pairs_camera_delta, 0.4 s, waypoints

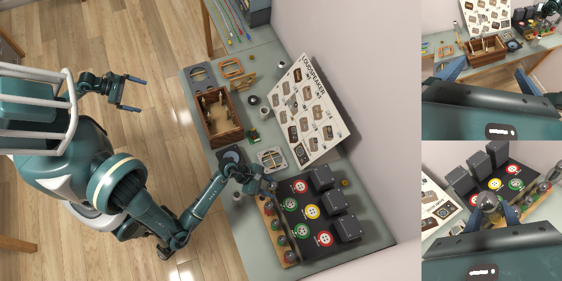R 234 183 1201, 82 42 38, -26 87 -41, 44. L -283 -179 1289, 92 21 34, -14 96 -23, 110. Base. Camera 1351, -9 -44 -89

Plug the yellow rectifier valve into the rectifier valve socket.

R: position x=+91 y=+25 z=-24 rotation rx=-2.2 ry=-9.8 rz=-19.8 grip=-21 | L: position x=+0 y=+0 z=+0 | base forward=+0 left=+0 turn_left=+0.0
